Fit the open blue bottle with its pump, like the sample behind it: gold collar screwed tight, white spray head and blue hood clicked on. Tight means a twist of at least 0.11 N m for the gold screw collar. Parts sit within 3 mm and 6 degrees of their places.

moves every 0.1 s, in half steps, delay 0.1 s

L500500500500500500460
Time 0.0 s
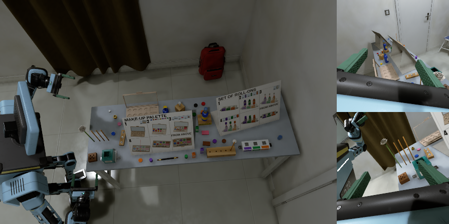C563 R359851334489514598595530506110e315899261 L339804450596510475473538412110e246846510

L504504500499498503460
L512508501500496509460
L522514499500494516460
L531522499498492526473
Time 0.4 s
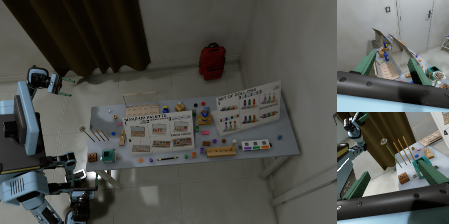C563 R359851334489514598595530506110e315899261 L341805450596514477473537411066e249846510

L536528499498490530500
L538530500499488532500
L538534500498486535500
L536538499498486535500
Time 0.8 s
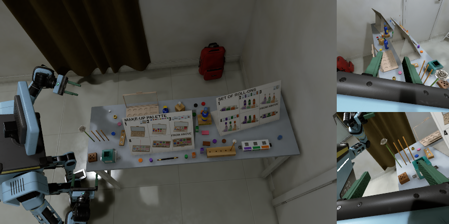C563 R359851334489514598595530506110e315899261 L349812450592536484473528408046e264843508

L536544499497486533500
L534550500497488533500
L533558498500488534500
L531566499500488534500
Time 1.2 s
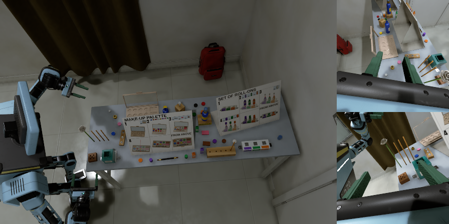C563 R359851334489514598595530506110e315899261 L356822450581558491475519405046e277840504

L530574500497486533500
L528580501497486533500
L529584498497488533500
L528584497497488533500
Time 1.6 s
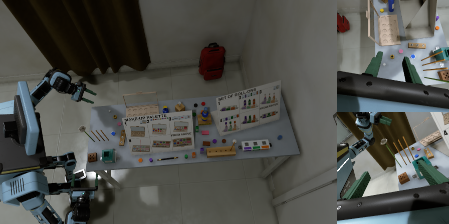C563 R359851334489514598595530506110e315899261 L363839450564577497481512403046e286841499

L526586498498488535500
L524586498500488534500
L526586498499488532500e532510474
L526586498497488533500e529496478
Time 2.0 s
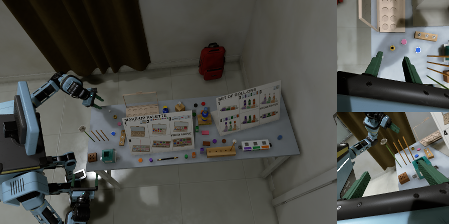C563 R359851334489514598595530506110e315899261 L369858449542591500487506401046e294845493

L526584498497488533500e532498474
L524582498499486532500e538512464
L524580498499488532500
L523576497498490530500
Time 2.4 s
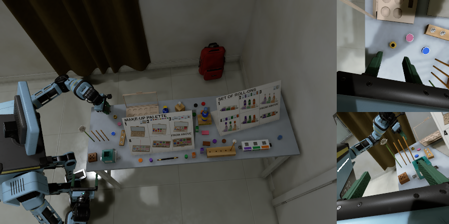C563 R359851334489514598595530506110e315899261 L375879449514599501497501400046e304847485

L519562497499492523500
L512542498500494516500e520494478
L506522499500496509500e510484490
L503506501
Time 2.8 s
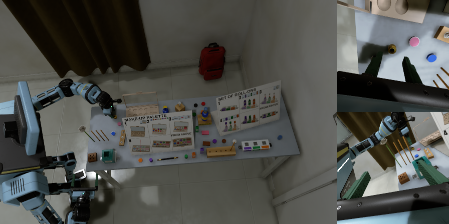C563 R359851334489514598595530506110e315899261 L378889448500600500502500400046e308848479

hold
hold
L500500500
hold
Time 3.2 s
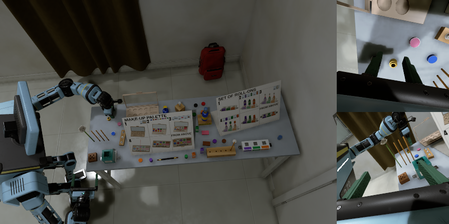C563 R359851334489514598595530506110e315899261 L378889448500600500502500400046e309847479

hold
L497500499
L482502496
L463504490
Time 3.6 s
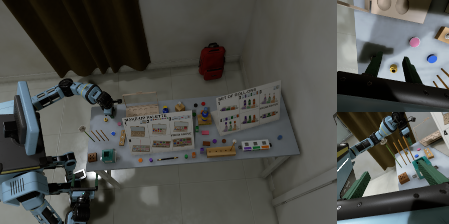C563 R359851334489514598595530506110e315899261 L377889448500600500502500400046e309847479

L441506484
L429508481e464498539
L440520485499498503500e470496532
L463530490e480508518
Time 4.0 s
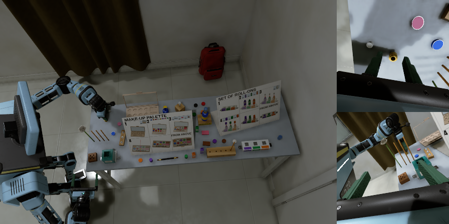C563 R359851334489514598595530506110e315899261 L365891445501600501502501400046e302849486

L483538493498500501500
L495542498
L498540501
L500532500
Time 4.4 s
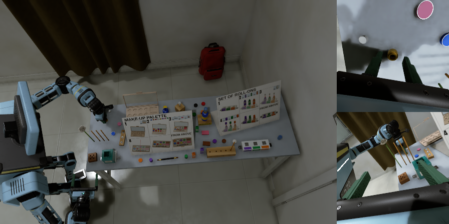C563 R359851334489514598595530506110e315899261 L361899444500600500503500400046e299852488

L500518500
hold
hold
L500500500500500500460
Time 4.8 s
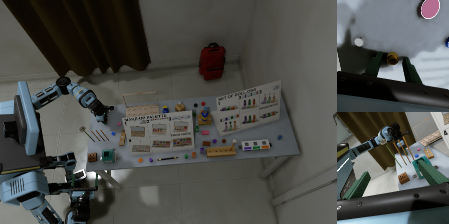C563 R359851334489514598595530506110e315899261 L361903444500600500503500400046e299854488

L500500500500500500460
L500500500500500500462
hold
hold
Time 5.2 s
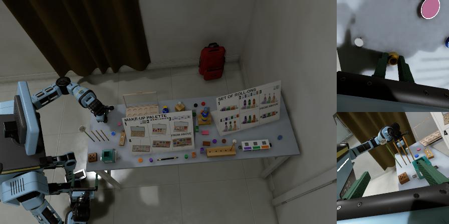C563 R359851334489514598595530506110e315899261 L361903444500600500503500400023e299854488

hold
R500496500 L500496500
R500486500e496482488 L502486499e499492498
R500474500e493464483 L502472499e497482495
R499464498e493452483 L500460500e497470495
R499452498e498446483 L501452502e497462495
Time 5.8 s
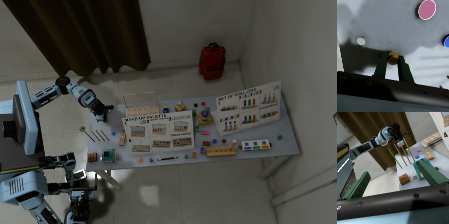C563 R359848334489514598595530506110e315895259 L361899443500600500503500400023e299852487

R498444501502500499500e504442482 L503444501e497456495
R501452502e502450487 L502452499e497460495
R500460500e499456494 L500460500502500499500e495464496
R500460500e499456494 L500460500e495462496
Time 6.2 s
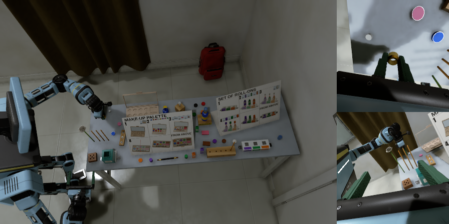C563 R359837334489513598595530507110e315883256 L362888444500600500503500400023e298843486

R500458500499500498500e499454494 L500458500e495460496
R500458500e499454494 L500458500e495458496
R500458500e497454495 L500456500e495456496
R500462500e495456496 L500460500e494458497
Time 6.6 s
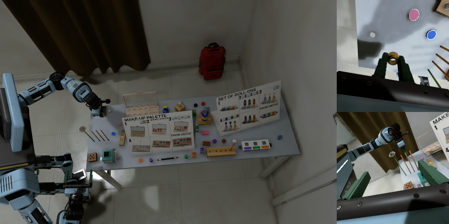C563 R359827334489514598595529507110e315873254 L362879444501600501503501400023e298834485

R500460500e495454496 L500458500e494458494
R500458500e494452494 L500458500e494456494
R499460498e493452495 L500460500e492456493
R500464500e490452494 L499466498e491458491
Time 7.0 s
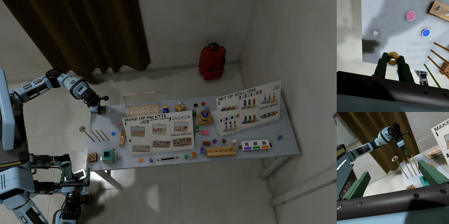C563 R358818334489514598595529507110e314863253 L362869444500600501503501400023e297824483

R501472502e486454494 L499476498e490460490
R502486499499500503500e486466494 L497490499498500501500e493474490
R502500499e490484494 L497502499
hold
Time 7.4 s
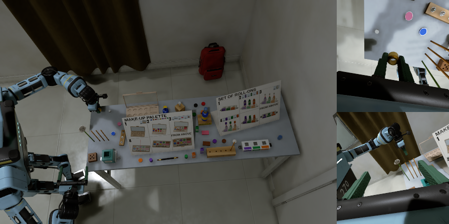C563 R359812334489514598595530507110e312853252 L361864443500600500502500400023e295816481

hold
R500496500
hold
L501498502
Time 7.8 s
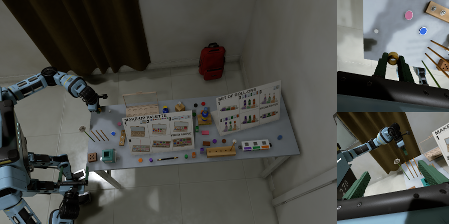C563 R359813334489514598595530507110e311853252 L361865443500600500502500400023e295817481

B500501499
B500503498
B501505498
B501507497
B501509496
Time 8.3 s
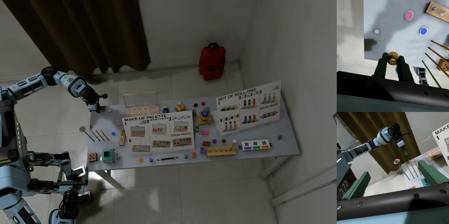C563 R358813335489514598595530506110e311853253 L361865444500600500502500400023e295817482

B502511495
B502513494
B502515492
B502516492
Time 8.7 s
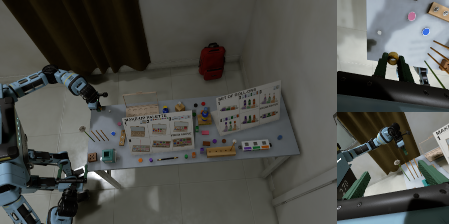C563 R357813338491514599595530505110e307853257 L362865448500600500500500400023e296816487

B503518491
B503520490
B503521489
B503523489
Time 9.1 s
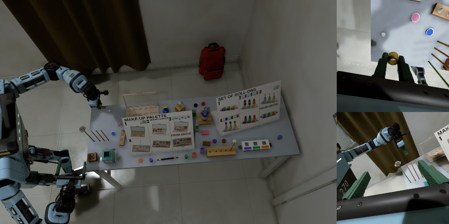C563 R355813342493514599595530502110e303853262 L362865452500600500498500400023e297816492

B504524488
B504526487
B504527487
B504529486
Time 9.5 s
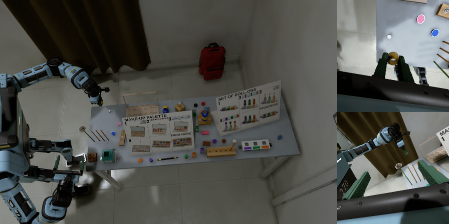C563 R351813350497514599595530498110e296853273 L363865459500600500494500400023e301816503

R498500501 B505530485
L500500500 B505532484
B505533484
B505534484
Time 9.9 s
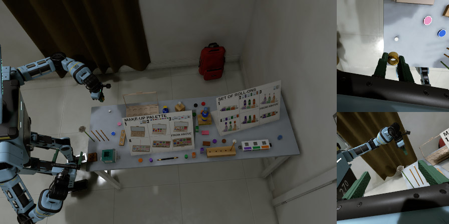C563 R348813358501514599595530494110e290853282 L365865466500600500490500401023e303816511

B505534483
B505535482
B506536482
B506538482
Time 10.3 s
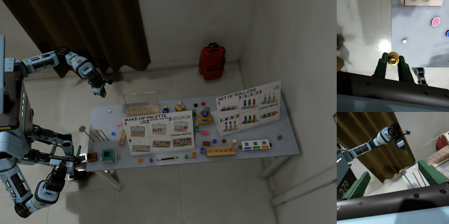C563 R344813367507514599595530489110e283853295 L367865474500600500484500401023e308816523

B506538481
B506539481
B506539481
B506540481
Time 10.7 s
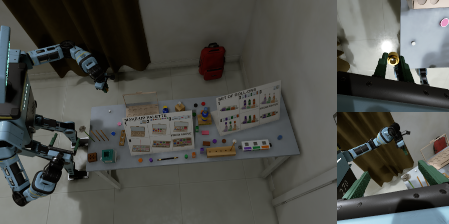C563 R341813379512514598594530484110e276853309 L370865484500600500479500402023e314816536

B506540480
B506540480
B506540480
B506541480
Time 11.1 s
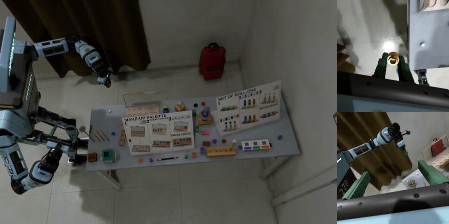C563 R339813390518514597593530478110e269853325 L373865494500600500473500404023e321816549

B506541480
B507540480
B507540480
B506540480
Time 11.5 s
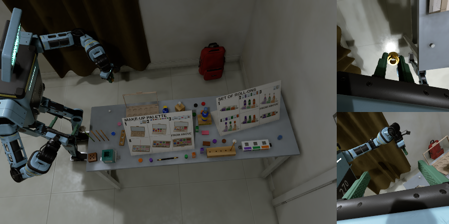C563 R336813403524514596591530473110e263853342 L377865504500600500467500406023e328816562

B506539481
B506538481
B506538481
B506538481
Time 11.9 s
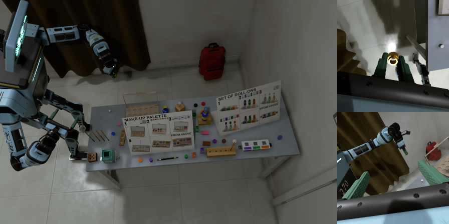C563 R335813414530514594590530467110e259853358 L382865513500600500462500408023e337816574

B506537482
B505536483
B505535483
B505534483
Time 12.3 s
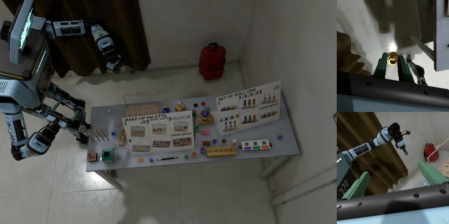C563 R335813425535514593588530462110e255853374 L387865521500600500456500410023e345816585

B505533483
B505532484
B505531485
B504530486
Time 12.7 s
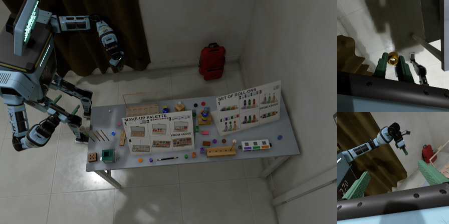C563 R335813437540514590585530457110e252853391 L393865529500600500451500413023e355816596

B504528486
B504527487
B504525487
B504523488
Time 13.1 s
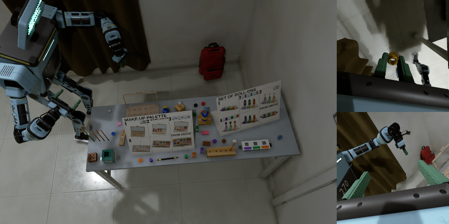C563 R336813445544514589583530454110e251853403 L397865535500600500448500415023e362816604

B503522489
B503521490
B503519491
B502517492
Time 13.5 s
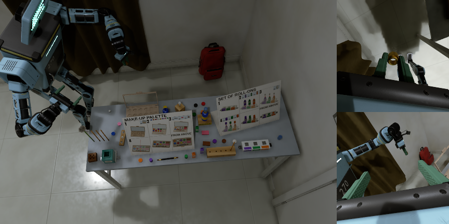C563 R336813451547514587582530451110e250853410 L400865539500600500445500416023e367816608

B502515493
B502513493
B502512494
B501510495
